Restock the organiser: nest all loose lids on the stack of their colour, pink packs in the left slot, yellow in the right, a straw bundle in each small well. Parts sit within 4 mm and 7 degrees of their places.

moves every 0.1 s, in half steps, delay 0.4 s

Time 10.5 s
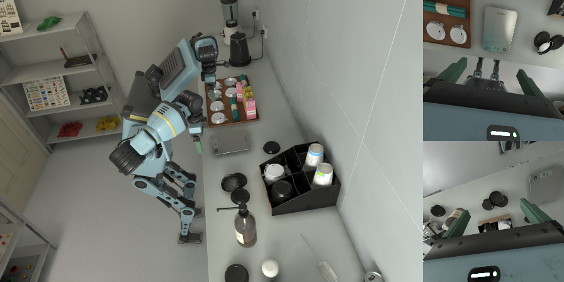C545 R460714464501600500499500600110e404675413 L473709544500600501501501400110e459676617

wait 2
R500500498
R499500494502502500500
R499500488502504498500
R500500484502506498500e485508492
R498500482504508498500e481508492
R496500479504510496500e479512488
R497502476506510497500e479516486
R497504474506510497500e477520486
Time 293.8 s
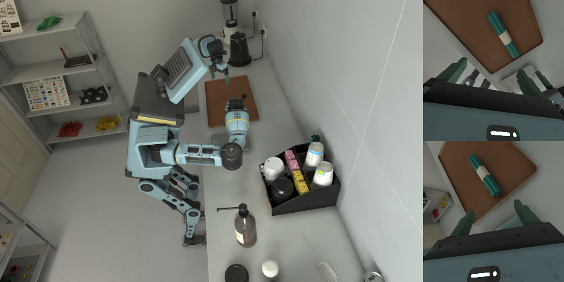C545 R497767572495574567591531473087e491736460 L479736613500600500570500429110e435707671

R503516528509488487500
R503504514505494492497
hold
R500500500500502500497
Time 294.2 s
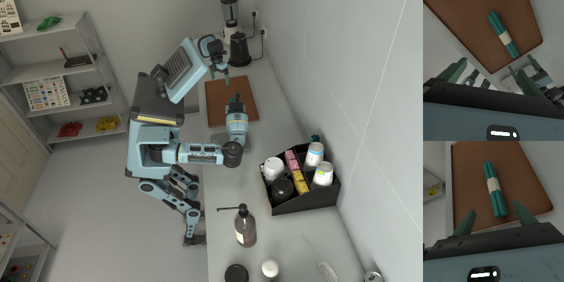C545 R497774589494564576600507502081e490745471 L479736613500600500570500429110e435707671

hold
R500500498500500500497
hold
R500500500500500500497
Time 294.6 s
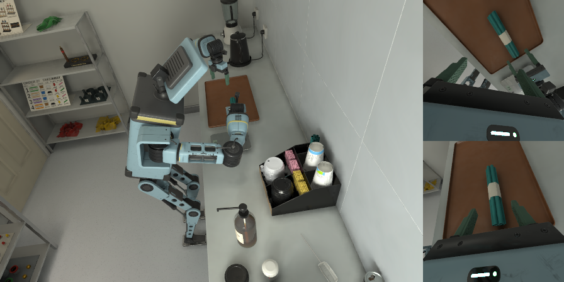C545 R497776593493561579600500509075e490747474 L479736613500600500570500429110e435707671

hold
R500506500500500500497
R500514500
R502524500498500502497
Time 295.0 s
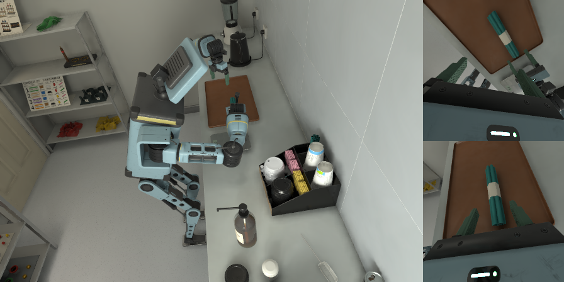C545 R497777593494561579600500508069e490747473 L479736613500600500570500429110e435707671

R502532500
R502538500500502500497
R502538500
R502532500500500500497
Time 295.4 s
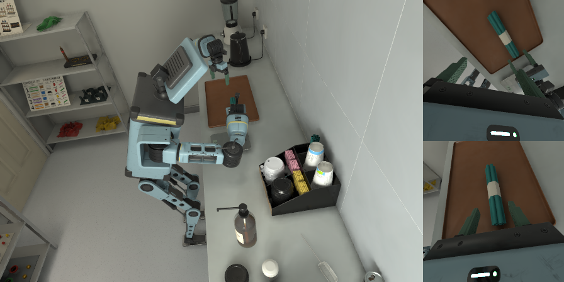C545 R497778593494561579600500508063e489748473 L479736613500600500570500429110e435707671

R500526502
R500520502500500500497
R500514500
R500510498500500500497
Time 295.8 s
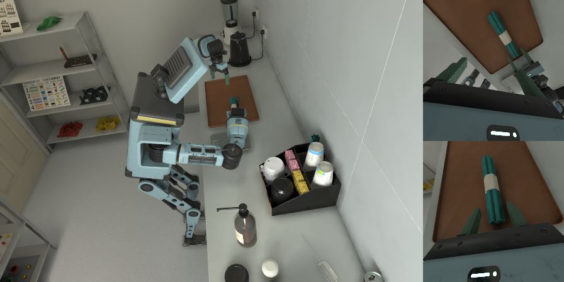C545 R498786593494562578600500507057e488752474 L479736613500600500570500429110e435707671

R500506498
hold
R500500500500500500497
hold
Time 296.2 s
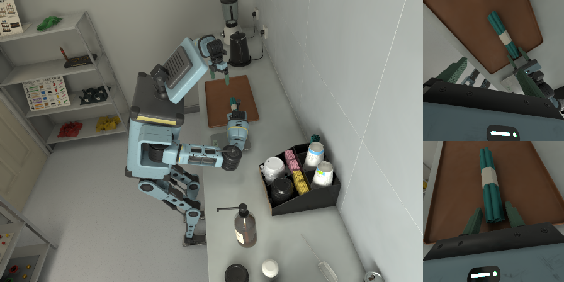C545 R498790593494562578600500508051e487755474 L479736613500600500570500429110e435707671

R500500500500500500497
hold
R500500500500500500497
hold
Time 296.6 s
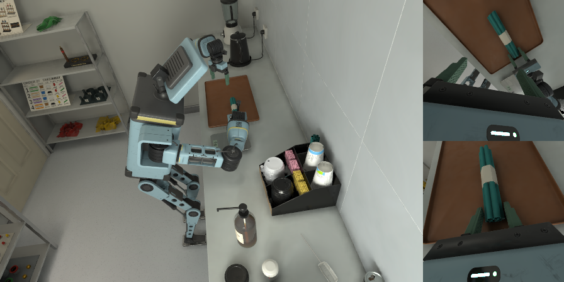C545 R498791593494562578600500508045e487755474 L479736613500600500570500429110e435707671

R500500500500500500497
hold
hold
hold
